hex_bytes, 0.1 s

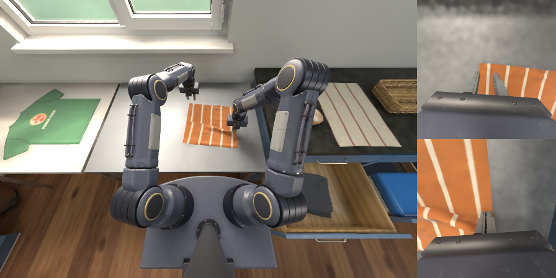R 158 729 447, 0 100 0, 100 0 -8, 2. L -111 667 651, 0 99 17, 100 2 -8, 31. Base. Head 0 62. Camera 1102, 0 88 47, 100 0 0

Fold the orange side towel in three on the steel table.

8397FC7DE800800800FFF800800800800800800B86800800800800800
